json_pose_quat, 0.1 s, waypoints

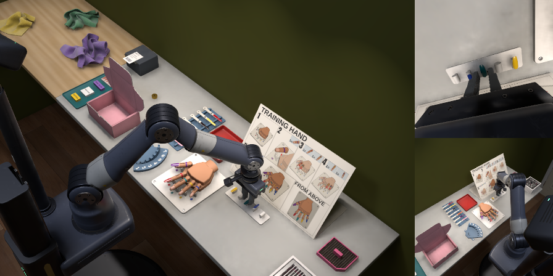R 513 -311 39, 0 -1 -100, 2 100 -1, 22. Base. Camera -288 -1006 1444, 46 52 -72, 75 -66 -1
{"arm": {"position": [0.513, -0.311, 0.039], "rotation": [0.000, -0.008, -1.000, 0.004], "gripper": 0.022}, "base": [0.000, 0.000, 0.000]}

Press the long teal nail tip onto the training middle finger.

{"arm": {"position": [0.513, -0.310, 0.035], "rotation": [0.000, -0.007, -1.000, 0.004]}}
